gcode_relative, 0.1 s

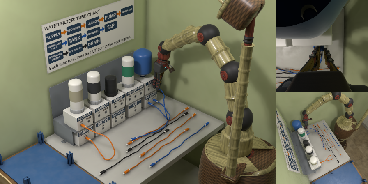R 673 -257 149, 18 -2 -98, -14 -99 -1, 12. Camera -545 1661 1418, 50 -71 -50, -81 -58 0

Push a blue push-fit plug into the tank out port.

G91 G1 X-0.8 Y0.2 Z0.5 A0.0 B0.0 C0.0 S27.3
